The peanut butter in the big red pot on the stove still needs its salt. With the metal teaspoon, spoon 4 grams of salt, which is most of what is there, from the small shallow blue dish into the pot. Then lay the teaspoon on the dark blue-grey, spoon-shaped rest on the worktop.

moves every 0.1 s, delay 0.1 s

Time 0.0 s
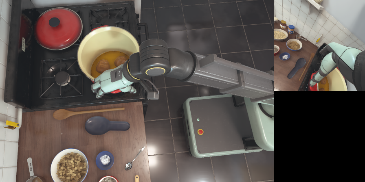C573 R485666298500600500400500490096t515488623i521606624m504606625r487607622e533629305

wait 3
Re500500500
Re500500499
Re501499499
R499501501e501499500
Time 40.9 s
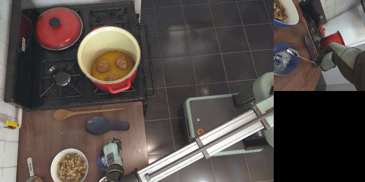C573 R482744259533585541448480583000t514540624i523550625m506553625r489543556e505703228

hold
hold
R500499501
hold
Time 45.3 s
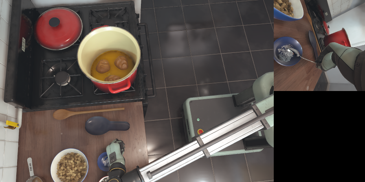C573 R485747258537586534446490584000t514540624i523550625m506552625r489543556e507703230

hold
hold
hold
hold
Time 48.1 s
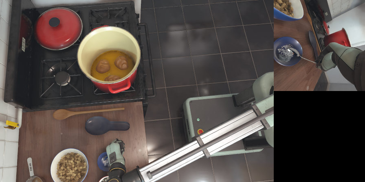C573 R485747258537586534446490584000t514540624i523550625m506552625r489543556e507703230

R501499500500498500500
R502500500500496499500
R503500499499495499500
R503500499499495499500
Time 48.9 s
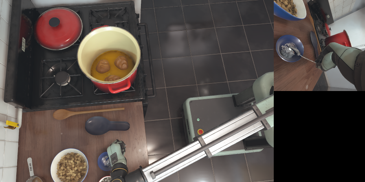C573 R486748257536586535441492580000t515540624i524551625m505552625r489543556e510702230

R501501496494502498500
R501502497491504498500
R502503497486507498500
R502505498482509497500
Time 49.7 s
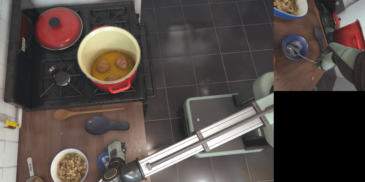C573 R488750254544590504453519586000t515540624i524551625m505552625r489543556e504697241

R502505500480512493500
R502505499480512492500
R502505499480513491500
R503504499481513492500
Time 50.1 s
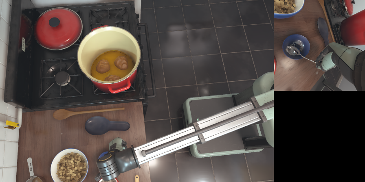C573 R489752252550584478466542584000t515540624i524551625m505552625r489543556e499696252

R502502499486510494500
hold
hold
hold
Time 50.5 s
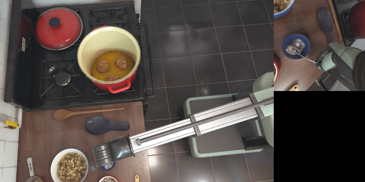C573 R490753251552576461478556580000t515540624i524551625m505552625r489543556e496696258

hold
hold
Rt502518493i497490496m500492495
hold
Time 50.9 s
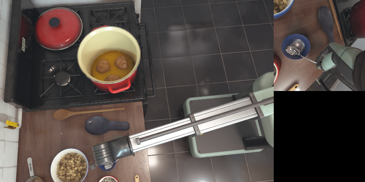C573 R490753251552576461478556580000t515540624i524551625m505552625r489543556e496696258

hold
hold
R500500501
hold
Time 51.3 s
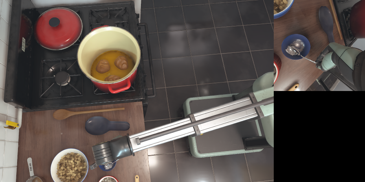C573 R490753251552576461478556580000t515540624i523551626m506552625r489543556e496696258

hold
hold
hold
hold
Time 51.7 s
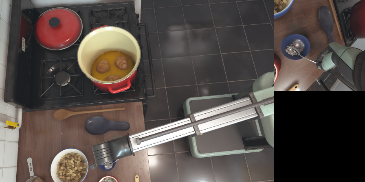C573 R490753251552576461478556580000t515540624i523551626m506552625r489543556e496697258

hold
hold
hold
hold
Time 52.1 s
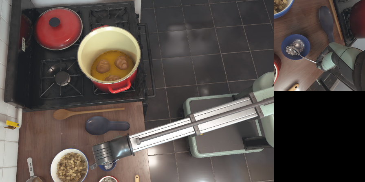C573 R490753251552576461478556580000t515540624i523551626m506552625r489543556e496697258

hold
hold
hold
hold
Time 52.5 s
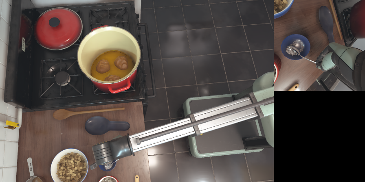C573 R490753251552576461478556580000t515540624i523551626m506552625r489543556e496697258

hold
hold
hold
hold
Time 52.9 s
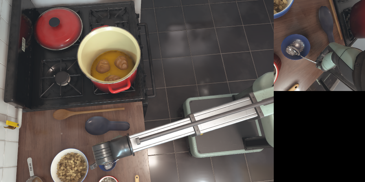C573 R490753251552576461478556580000t515540624i523551626m506552625r489543556e496697258

hold
hold
hold
hold
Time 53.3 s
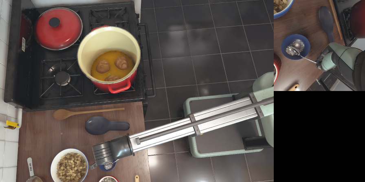C573 R490753251552576461478556580000t515540624i523551626m506552625r489543556e496697258

hold
hold
hold
hold
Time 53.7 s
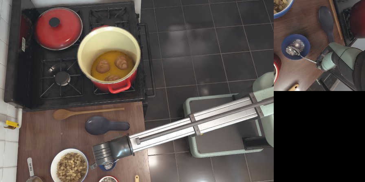C573 R490753251552576461478556580000t515540624i523551626m506552625r489543556e496696258

hold
hold
hold
hold
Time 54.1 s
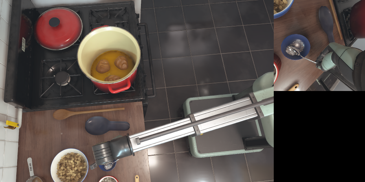C573 R490753251552576461478556580000t515540624i523551626m506552625r489543556e496697258

hold
hold
hold
hold
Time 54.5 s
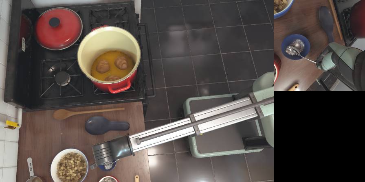C573 R490753251552576461478556580000t515540624i523551626m506552625r489543556e496697258

hold
hold
hold
hold
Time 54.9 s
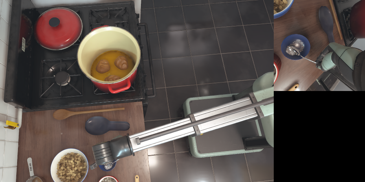C573 R490753251552576461478556580000t515540624i523551626m506552625r489543556e496697258

hold
hold
hold
hold
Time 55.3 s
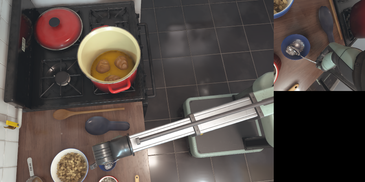C573 R490753251552576461478556580000t514540624i523551626m506552625r489543556e496697258

hold
hold
hold
hold
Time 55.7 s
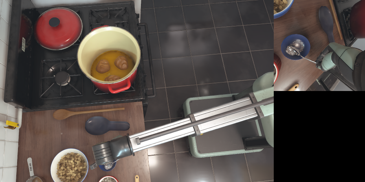C573 R490753251552576461478556580000t514540624i523551626m506552625r489543556e496697258

hold
hold
hold
hold
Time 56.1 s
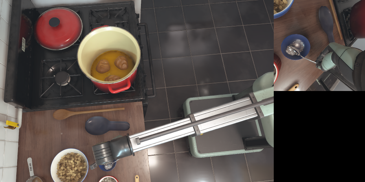C573 R490753251552576461478556580000t514540624i523551626m506552625r489543556e496697258

hold
hold
hold
hold
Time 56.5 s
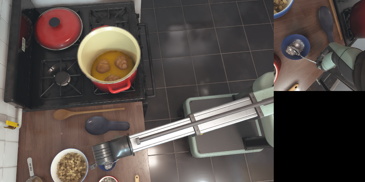C573 R490753251552576461478556580000t514540624i523551626m506552625r489543556e496696258

hold
hold
hold
hold
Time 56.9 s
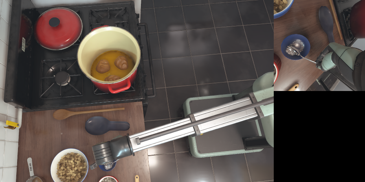C573 R490753251552576461478556580000t514540624i523551626m506552625r489543556e496697258

hold
hold
hold
hold
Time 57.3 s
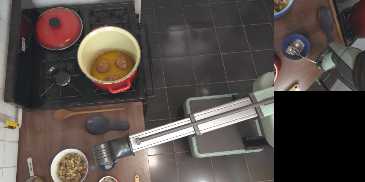C573 R490753251552576461478556580000t514540624i523551626m506552625r489543556e496697258

hold
hold
hold
hold
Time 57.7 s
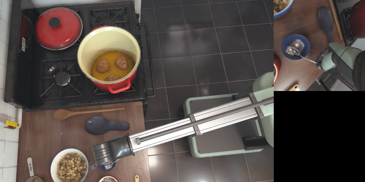C573 R490753251552576461478556580000t514540624i523551626m506552625r489543556e496696258

hold
hold
hold
hold
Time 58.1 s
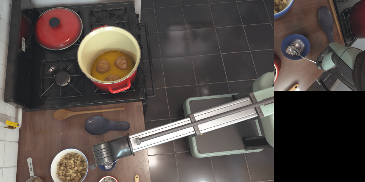C573 R490753251552576461478556580000t514540624i523551626m506552625r489543556e496697258

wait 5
Rt501517493i498490496m499492496
hold
hold
hold
hold
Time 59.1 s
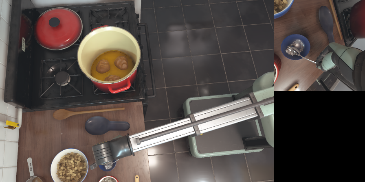C573 R490753251552576461478556580000t514540624i523551626m506553625r489543556e496697258

hold
hold
hold
R500497500501499498500
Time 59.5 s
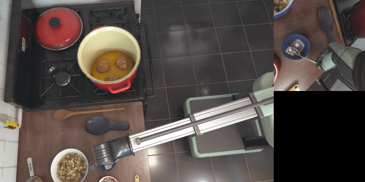C573 R490753251552576461478556580000t514540624i523551626m506553625r489543556e496697258

R499496500503499497500
R498494500504498496500
R498494500504498495500
R497494500504498495500
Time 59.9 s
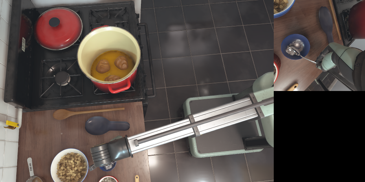C573 R489751251555575464479554582000t514540624i523551626m506553625r489543556e494696256

R498494500504498495500
R498495500504498496500
R499496500
R499497500502498499500
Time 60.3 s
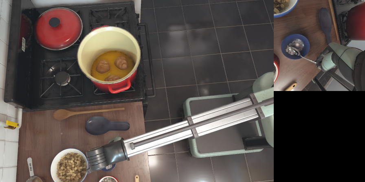C573 R489750251559574469480551583000t514540624i523551626m506553625r489543556e491696253

hold
hold
hold
hold
hold
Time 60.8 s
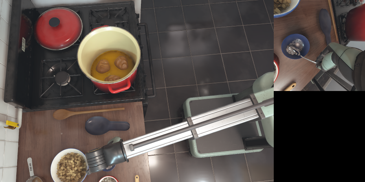C573 R489750251560574470479550584000t514540624i523551626m506553625r489543556e491695253

hold
R502502501493505497500
R503504502486509495500
R504506502480513493500
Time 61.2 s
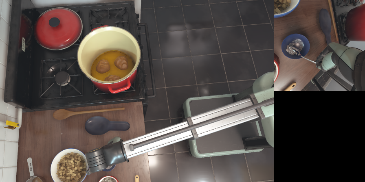C573 R489750251560572467482553583000t514540624i523551626m506553625r489543556e490696256

R504506502478514493500
R505506501477514494500
R505506501478515494500
R505506500479514495500
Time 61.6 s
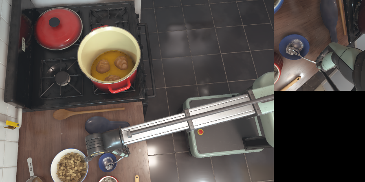C573 R491752250558557442498572569000t514540624i523551626m506553625r489543556e489701269

R505505498480514495500
R504505497483513497500
R504503496486511498500
R504501496489510499500
